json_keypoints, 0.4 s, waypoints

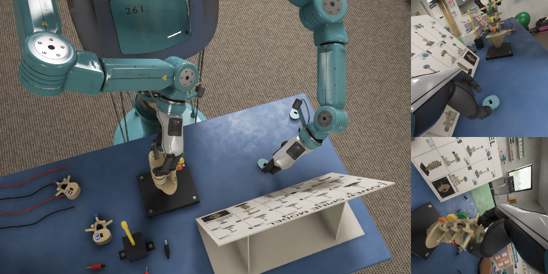R 451 -91 205, -3 -50 -87, 100 -7 1, 43, tips 14 18 124, 24 77 125, 5 76 126. L 482 219 46, -29 -19 -94, -55 83 0, 25, tips 15 -19 125, 15 -75 125, 6 -43 74. Base. Camera 921 -142 1151, -45 17 -87, 32 95 1
{"right": {"points": [454.4, -30.6, 309.3, 419.7, -88.4, 205.2, 482.2, -92.7, 205.6], "thumb": [14.4, 18.5, 124.1], "index": [24.4, 76.5, 125.3], "middle": [5.5, 75.9, 125.6]}, "left": {"points": [516.2, 242.2, 158.3, 469.4, 238.3, 45.6, 494.3, 200.5, 45.6], "thumb": [15.1, -19.1, 124.6], "index": [15.5, -75.5, 125.2], "middle": [6.4, -43.2, 73.6]}, "base": [0.0, 0.0, 0.000]}

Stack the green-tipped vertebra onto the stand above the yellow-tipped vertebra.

{"right": {"points": [454.3, -29.9, 309.3, 414.3, -87.5, 205.2, 487.5, -92.4, 205.6], "thumb": [14.3, 11.7, 124.1], "index": [24.5, 82.7, 125.3], "middle": [6.5, 82.2, 125.8]}, "left": {"points": [507.2, 235.3, 128.1, 459.9, 232.3, 15.3, 486.3, 192.5, 15.4], "thumb": [15.1, -17.1, 124.6], "index": [15.5, -76.5, 125.2], "middle": [6.4, -43.2, 74.6]}}
